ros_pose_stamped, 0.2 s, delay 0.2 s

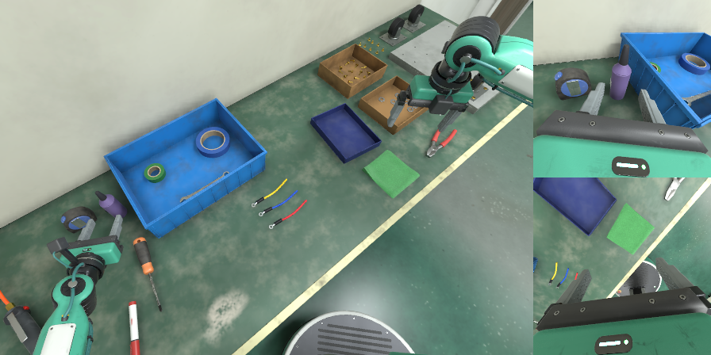R 634 47 254, 0 0 -100, 0 -100 0, 110. L 343 796 88, 88 29 -38, 31 -95 -1, 58. Camera 138 351 771, 50 6 -86, 13 -99 0
right_pose: {position: {x: 0.6342, y: 0.0474, z: 0.2538}, orientation: {x: 1.000, y: 0.000, z: -0.001, w: 0.001}}
right_gripper: {position: 0.1100}
left_pose: {position: {x: 0.3430, y: 0.7960, z: 0.0882}, orientation: {x: -0.820, y: -0.126, z: -0.551, w: 0.090}}
left_gripper: {position: 0.0580}

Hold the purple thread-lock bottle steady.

right_pose: {position: {x: 0.6346, y: 0.0479, z: 0.2535}, orientation: {x: 1.000, y: 0.000, z: 0.000, w: 0.001}}
left_pose: {position: {x: 0.3823, y: 0.8115, z: 0.0628}, orientation: {x: -0.820, y: -0.126, z: -0.551, w: 0.090}}
